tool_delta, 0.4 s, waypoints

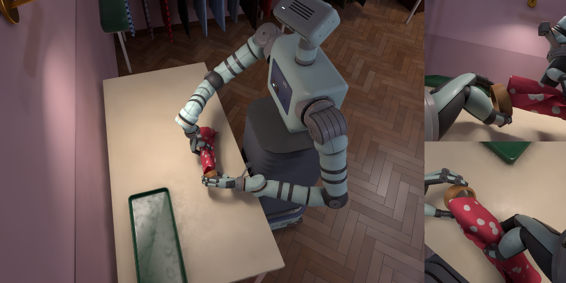R -19 1051 709, 79 61 2, -60 77 -21, 16, tips 13 23 104, 18 52 105, 3 53 105. L -10 1067 596, -72 36 59, 69 40 60, 57, tips 12 -5 105, 18 -75 106, 3 -74 105. Base. Camera 1133, 0 81 59, 100 0 0

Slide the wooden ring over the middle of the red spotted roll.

R501501499500500500485t501516495i499491497m501493497 L501498504472508498485t502472496i499520498m500510498 B500500500
